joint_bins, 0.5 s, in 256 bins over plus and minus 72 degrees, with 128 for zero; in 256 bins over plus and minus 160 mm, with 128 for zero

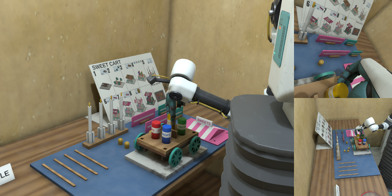R joints -6 12 117 -25 -102 69, 326 -376 152, -2 0 -100, 26 -96 0, 25, tips 15 26 124, 23 66 125, 6 66 125, -10 43 56, -22 41 51. Torso joints 448. Base. Camera 219 711 617, 17 -92 -34, -98 -20 3

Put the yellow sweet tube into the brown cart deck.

128 128 128 128 128 128 106 127 112 130 129 139 129 128 141 130 128 128 129 128 127 129 128 128 128 128
